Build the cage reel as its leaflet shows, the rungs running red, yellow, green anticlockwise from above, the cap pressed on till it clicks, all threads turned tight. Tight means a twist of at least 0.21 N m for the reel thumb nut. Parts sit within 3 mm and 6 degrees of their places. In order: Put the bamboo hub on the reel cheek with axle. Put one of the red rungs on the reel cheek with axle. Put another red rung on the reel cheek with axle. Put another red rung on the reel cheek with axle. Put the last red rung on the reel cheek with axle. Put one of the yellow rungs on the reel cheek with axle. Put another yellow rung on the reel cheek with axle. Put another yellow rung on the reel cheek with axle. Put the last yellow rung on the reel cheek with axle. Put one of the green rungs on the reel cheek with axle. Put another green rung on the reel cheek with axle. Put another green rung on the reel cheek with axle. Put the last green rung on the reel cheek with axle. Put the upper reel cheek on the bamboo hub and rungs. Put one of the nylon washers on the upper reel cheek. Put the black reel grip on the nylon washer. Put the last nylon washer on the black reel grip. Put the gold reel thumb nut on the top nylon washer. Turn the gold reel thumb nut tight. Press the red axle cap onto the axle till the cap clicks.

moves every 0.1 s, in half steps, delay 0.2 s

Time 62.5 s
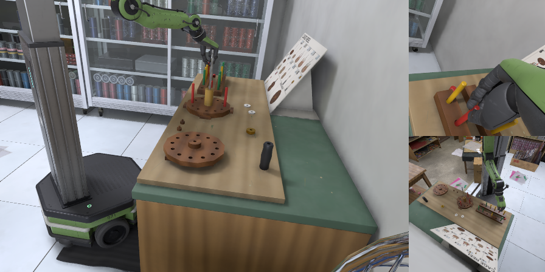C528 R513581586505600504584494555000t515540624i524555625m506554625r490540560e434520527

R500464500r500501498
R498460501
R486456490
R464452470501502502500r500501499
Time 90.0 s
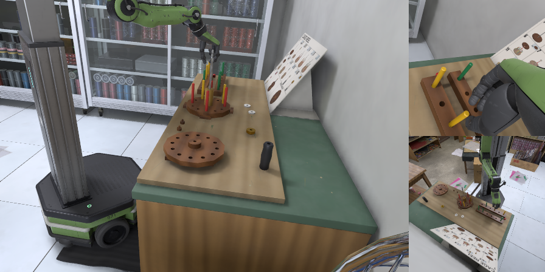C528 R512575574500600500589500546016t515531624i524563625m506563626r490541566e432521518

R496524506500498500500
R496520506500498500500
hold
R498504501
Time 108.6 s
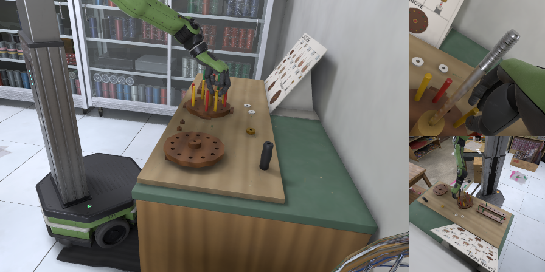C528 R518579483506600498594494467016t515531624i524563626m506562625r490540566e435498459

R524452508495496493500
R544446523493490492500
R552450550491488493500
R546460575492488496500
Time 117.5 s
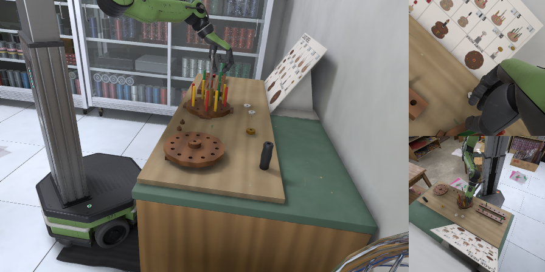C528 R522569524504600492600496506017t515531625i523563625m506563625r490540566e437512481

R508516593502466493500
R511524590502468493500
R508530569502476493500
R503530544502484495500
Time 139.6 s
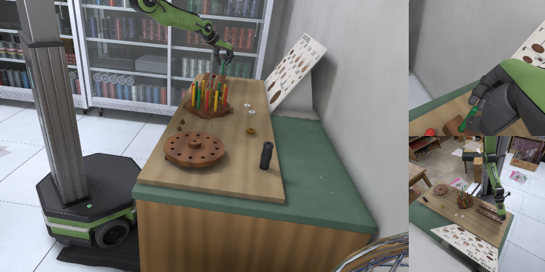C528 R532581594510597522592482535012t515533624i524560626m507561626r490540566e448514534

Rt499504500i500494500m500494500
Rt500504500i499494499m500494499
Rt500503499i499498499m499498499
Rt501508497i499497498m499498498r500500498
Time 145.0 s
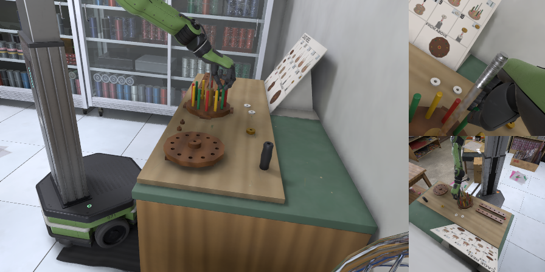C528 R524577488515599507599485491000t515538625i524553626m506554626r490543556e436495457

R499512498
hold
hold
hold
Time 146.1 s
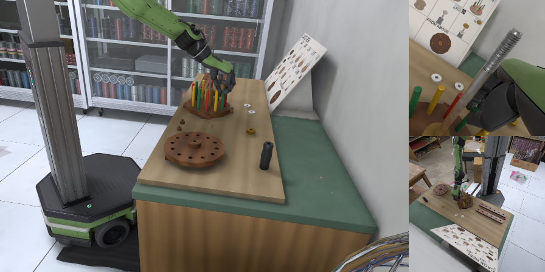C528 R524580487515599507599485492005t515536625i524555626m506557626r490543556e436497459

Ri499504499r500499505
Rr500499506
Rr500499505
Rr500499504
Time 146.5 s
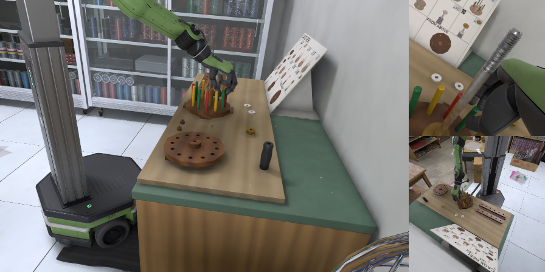C528 R524580487515599507599485492017t515531624i524563625m507563625r490541561e436497459

hold
Rr500500501
Rr500500501
hold
R500490500
R500474500
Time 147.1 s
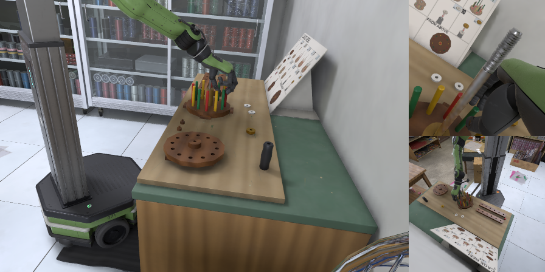C528 R524580487515599507599485492016t515531624i523563625m507563625r490540566e436497459

R493462492504502501500
R477460478511506502500
R462470465520506508500
R451494452524506513500
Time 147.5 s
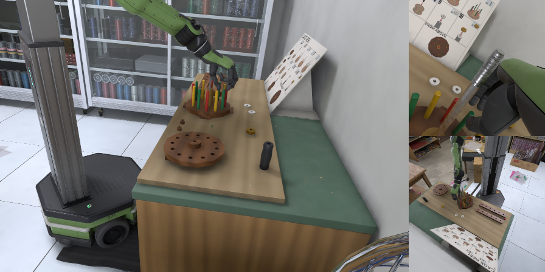C528 R523574486515598509598486490016t515531624i523563625m507563625r490540566e437489452

R447520447524506515500
R445538447526508514500
R443548454526508512500
R444554463524510508500
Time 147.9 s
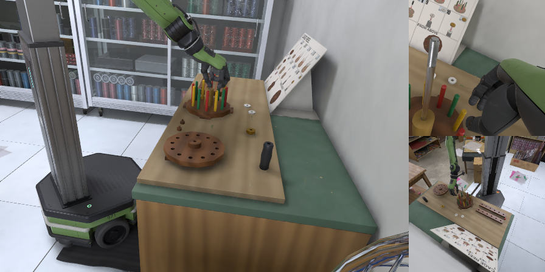C528 R513574477508596526599496484016t515531624i523563625m507563625r490540566e435479445

R454548472520510503500
R465536480514508504500
R478522491509506501500
R490510497
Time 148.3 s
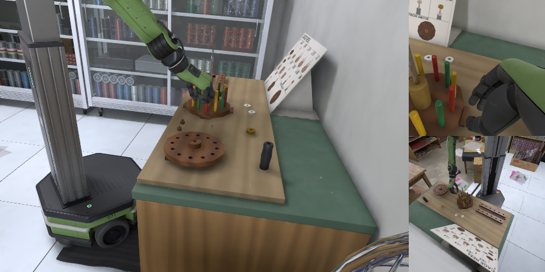C528 R502584470506591541597504477016t515531624i523563625m507563625r490540566e428486447

R497502499500500500500
hold
hold
hold
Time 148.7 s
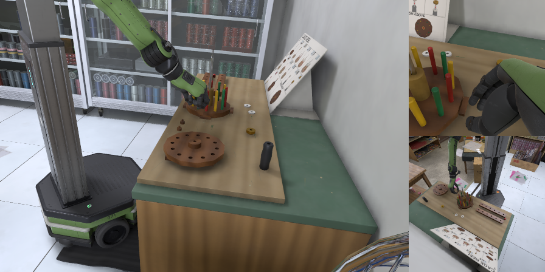C528 R500586469506590544597505475016t515531624i523563625m507563625r490540566e427487447

B500500499
B500500489
B500500471
B500500454
R497500497 B500500448
B500500452
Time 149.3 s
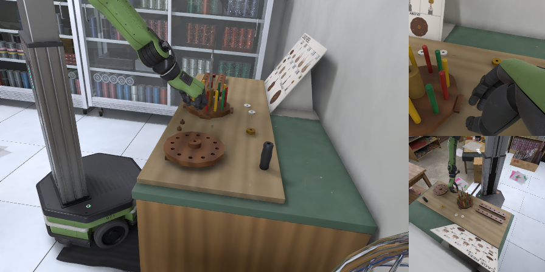C528 R496586463508590543595506470016t515531624i523563625m507563625r490540566e420487444

R500500500 B500500466
B500500485
R504500505
hold
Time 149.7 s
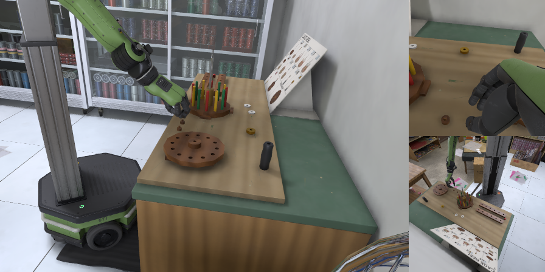C528 R485586448514590542591505459016t515531624i523563625m507563625r490540566e410487440

hold
hold
Rt500500501
Rt500498501i500503501m500499500
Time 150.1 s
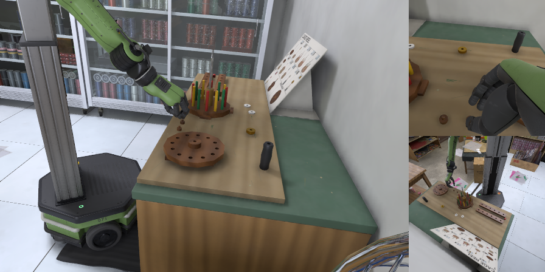C528 R486587449514590542591505459016t515531624i523563625m507563625r490540566e410487440

Rt499489502i499514503m499491494
Rt500473502i498530502m499480474
Rt500463499i494535499m499483461
Rt501468497i495529496m501491460
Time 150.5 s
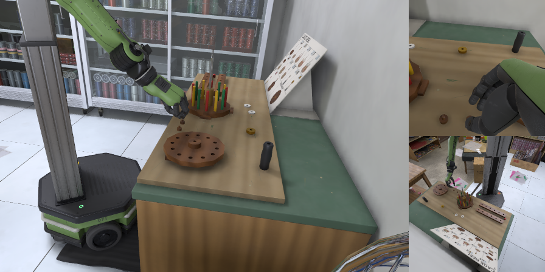C528 R486587449514590542591505459024t514525625i523571627m506557621r490540566e410487440

Ri494515496m501500476
Rt500492498m501500489
Rt500497499m500500496
Rt500499500i499499500
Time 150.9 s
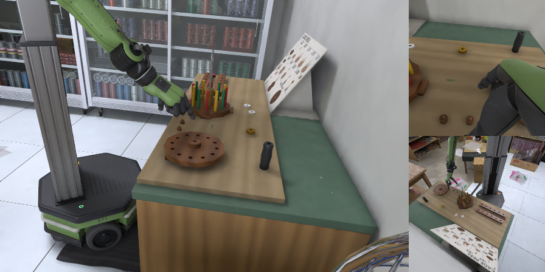C528 R486587449514590542591505459069t515490624i517605624m506544577r490540566e410487440

R506496492500504500500t500509501i500491501
R513490478499510503500t500513501i500489501
R520486465499516504500t500514501i500485501
R520484461499522504500i500486500
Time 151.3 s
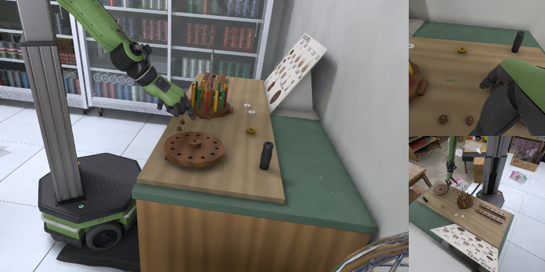C528 R486586447514590541590506457065t515491624i515599625m506544575r490540566e411486439

R520486461498524505500t500504499i500487500
R519488464497522503500t500503498i500489500
R517490464498522501500t500509499i500495500
R517490464498524501500t500511500i500496500
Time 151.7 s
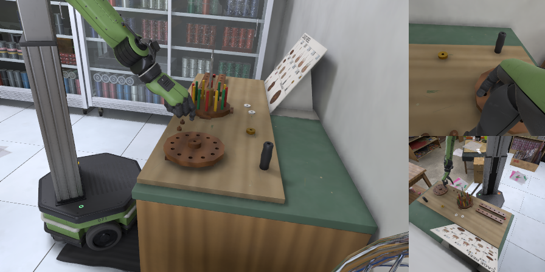C528 R491583439518591538582508443044t515504625i515582625m506544575r490540566e414482437

R518492466498524501500t500501500
R516494467496522499500t500503500i500493499m500500498r500500499
R513496466496522499500t500502500i499500500m500500499r501500500
R513498464497524497500t500504500i500501500r500500501
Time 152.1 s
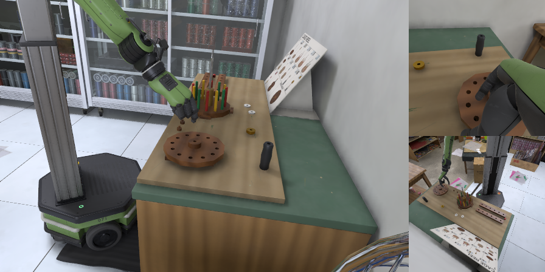C528 R494581431523591533571507430034t515511624i515577625m506544575r490540566e416482437

R514502461497524497500t500501500i500501501m500500501r500500501
R512506462495522498500t501505500i501495500m500500499r500500499
R511512460495522498500t500501500i500501500m500500501r500500499
R511518460495522498500t500502500
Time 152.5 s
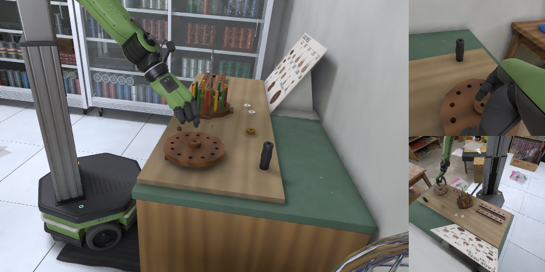C528 R497581423530592526558504419031t515514624i515576625m506543574r490540566e418484438

R508522469495518498500r500500501
R506522481497514499500
R503516490
hold
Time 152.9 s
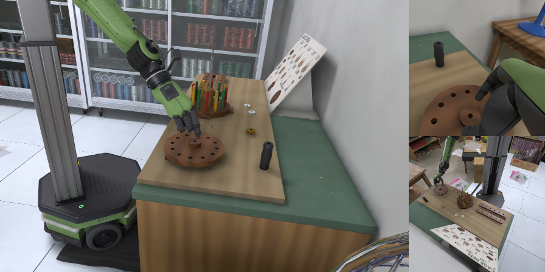C528 R499585415534592519546501411029t515516624i515577625m506543574r490540566e420491443

R499500498
hold
hold
R503508501
R508520504498502501500
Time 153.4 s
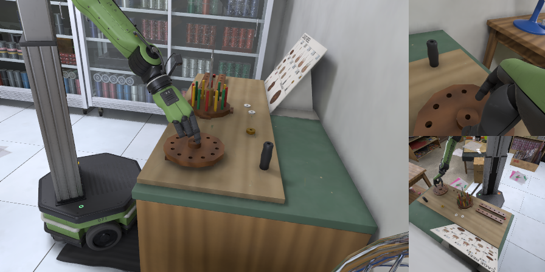C528 R499586414535592518544501410029t515516624i515578625m506543574r490540566e421492444

R508526506
R508524504
R503518503
hold
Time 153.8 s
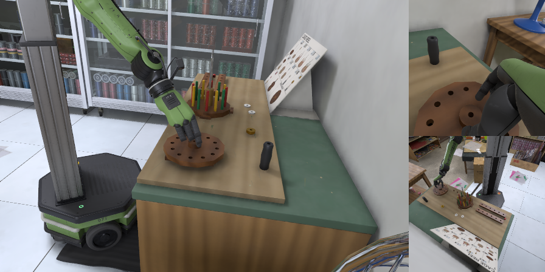C528 R500591415535592517543500410029t515516624i515578625m506543574r490540566e424497449

hold
Rt500501500
Rt500510500i500491500
Rt500512500i500488500
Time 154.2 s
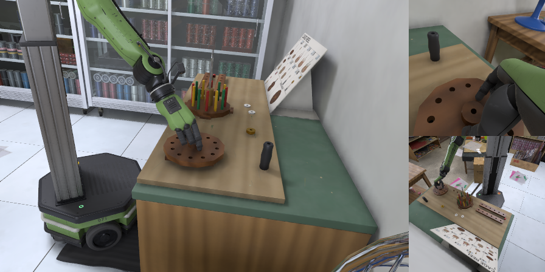C528 R500592415535592517543500410029t515516624i515578625m506543574r490540566e425497451

Rt500511500i500488500
Rt500501499i500499499m500500499r500500499
Rt501510497i501491497m500500497r500500497
Rt502518494i503483494
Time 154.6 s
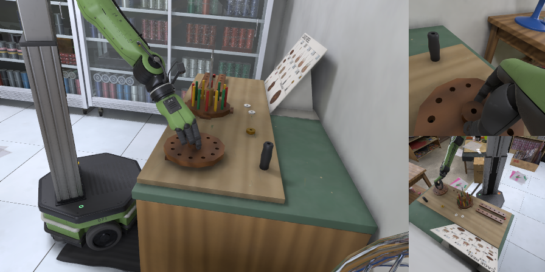C528 R501592415535592517543500410018t515523625i515570626m506543574r490540566e425497451

Rt502521494i503481494m500500497r500500497
Rt502522494i503479494m500500497r500500497
Rm500500497r500500497
R500498500m500500497r500500497
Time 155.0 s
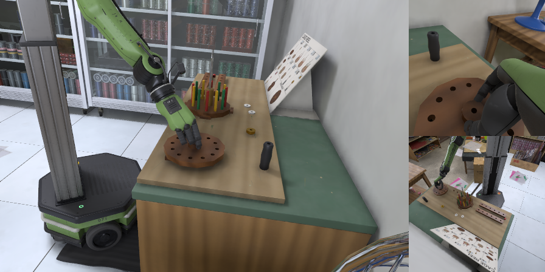C528 R501592415535592517543500410016t515525624i516569625m506544570r490540562e425497451

Rm500500497r500500497
hold
Rm500500497r500501497
R500488500
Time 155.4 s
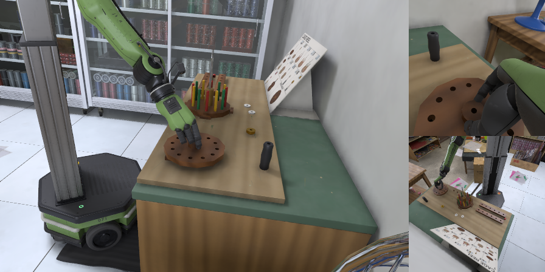C528 R501592415535592517543500410016t515525624i516569625m506544567r490540559e425497451

R500474500m500500497
R503454516500502500500m500501498r500501499
R510436541500506500500
R517426566499508498500
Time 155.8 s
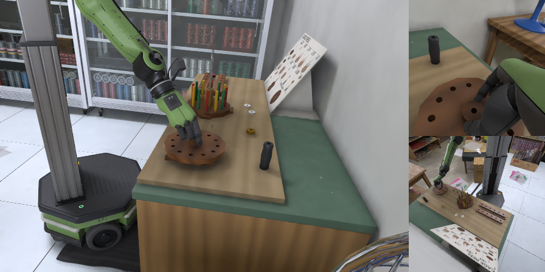C528 R501587416535592517543500410016t515525624i516569625m506544564r490542557e422493446

R521426577499508496500
R523426583496506495500
R525428582496504495500
R529430581495502493500
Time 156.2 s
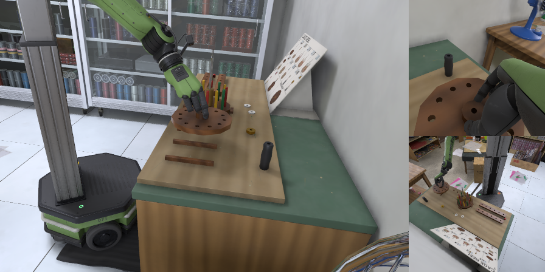C528 R506571431538592513537497407017t515525624i516569625m506545563r490542556e421482438

R529432583494502494500
R532432584494504496500
R533432586495506498500t503522494r499501499
R533434586496508499500
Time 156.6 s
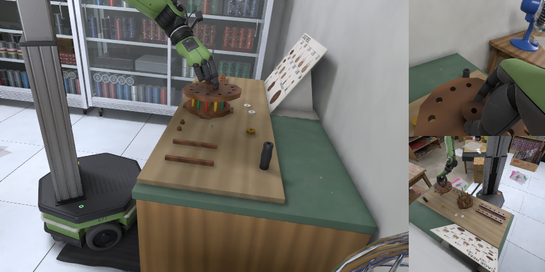C528 R513556448542590508535492407017t515525624i516569625m506545563r490542556e425481438

R535434585498506501500
R533436586501502504500
R529438587501496504500
R518442591504488505500
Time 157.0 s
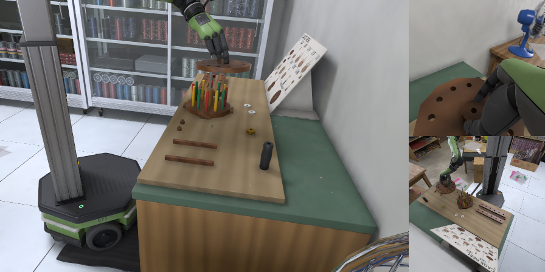C528 R520543466541591504531490405017t516525624i516569625m506545563r489543555e431492447

R506450595506482504500
R484470593508476504500
R458494585510472503500
R448514563508472504500
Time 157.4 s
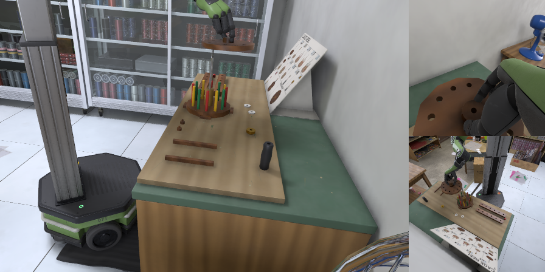C528 R522533486537592513543495410017t516525624i516569625m506545563r489543555e435500457

R455524539505476502500
R473522518503486503500
R488512508503494501500
R498504505
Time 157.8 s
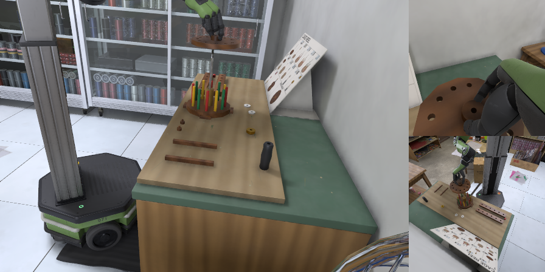C528 R513536495532592522557500418017t516525624i516569625m506545563r489543555e428502456

hold
hold
R499504503500496500500
R498512505501490497500
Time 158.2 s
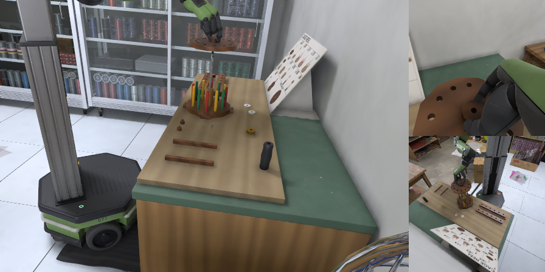C528 R512537496532592523557500418017t516525624i516569625m506545563r489543555e427502456

R497520503501488497500
R498524501502490499500
R498518501500492500500
R498508501500496500500
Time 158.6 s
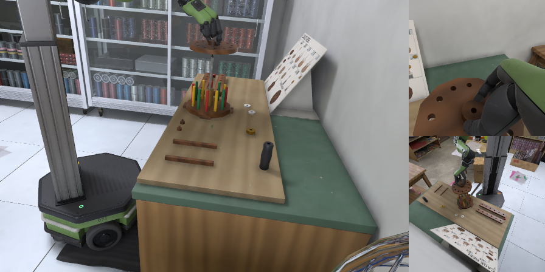C528 R512541497531591526563500423017t516525624i516569625m506545563r489543555e425502455

hold
hold
R500516500500494500500
R500536500500486500500
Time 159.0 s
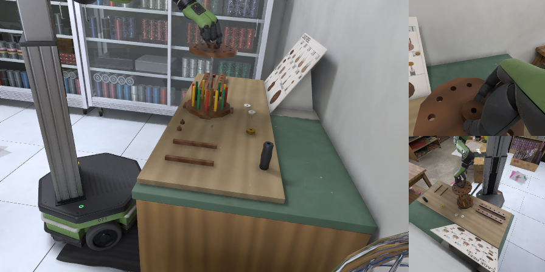C528 R512542497531591526565500424017t516525624i516569625m506545563r489543555e424501455

R499552498500480500500
R500558500498480501500
R500560500498480501500
R501558502498482501500
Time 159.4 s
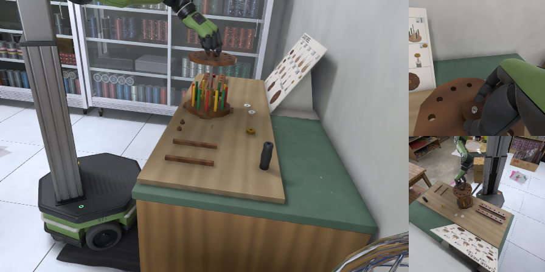C528 R512552496526592529574500432017t516525624i516569625m506545563r489543555e421502455

R500560500498482501500
R500558500498484501500
R500548500500486500500
R500536500499490498500
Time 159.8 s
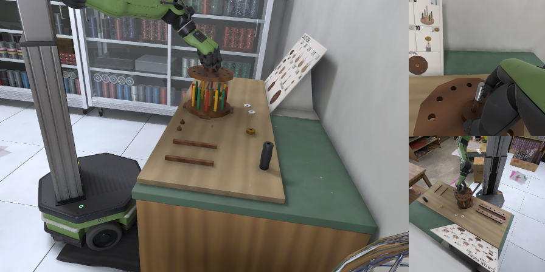C528 R512565497522592531582500443017t516525624i516570625m506545563r489543555e418506459

R500520500
hold
R498498501500500500500
hold
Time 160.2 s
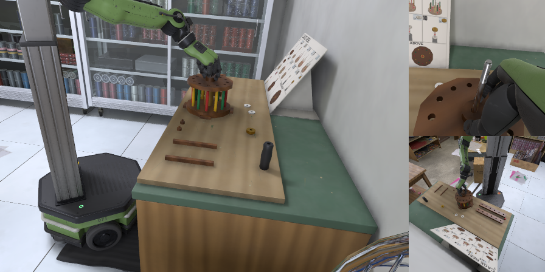C528 R512571497521592532585500447017t516525624i516570625m506545563r489543555e417508461

hold
R500502500
R500508500
R500510500502500499500
R499510498
